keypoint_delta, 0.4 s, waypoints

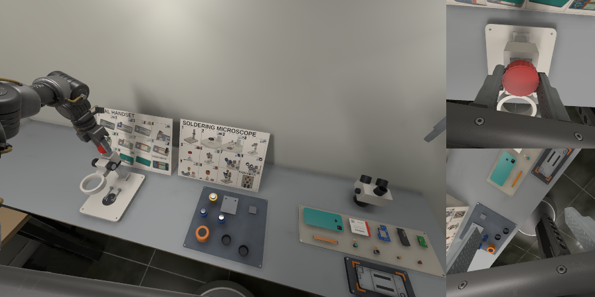R 447 255 211, 0 100 0, 55 0 -84, 110. L -503 578 517, 0 100 0, 92 0 -39, 43. Base. Head 7 48. Camera 1626, 0 75 66, 100 0 0

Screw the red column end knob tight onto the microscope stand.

R500500500 L500499499511500497488500505 B500500501
